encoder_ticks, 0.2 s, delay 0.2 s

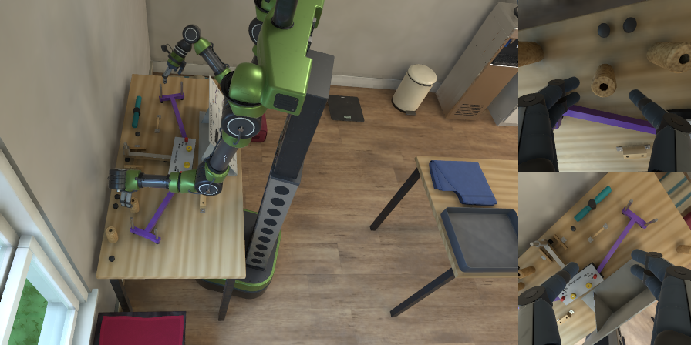R joints 19 1 127 41 -107 105, 483 -286 1163, 25 -11 -96, -34 -94 2, 71, tips 0 -45 146, 12 44 147, -12 43 147. L joints 10 6 78 37 -92 79, 493 227 909, 0 3 -100, -1 -100 -3, 68, tips 0 43 146, 12 -42 147, -12 -42 147. Torso joints 831. Base. Camera -8 1052 2446, 0 -59 -81, -97 -20 15
2259,2061,3491,2511,834,3240,71,0,-45,146,12,44,147,-12,43,147,2157,2122,2936,2474,1005,2943,68,0,43,146,12,-42,147,-12,-42,147,831,0,0,2048

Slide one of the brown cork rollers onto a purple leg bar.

2259,2061,3491,2511,834,3240,72,0,-44,146,12,44,147,-12,44,147,2158,2135,2844,2476,1072,2895,53,0,35,146,12,-34,147,-12,-34,147,831,0,0,2048
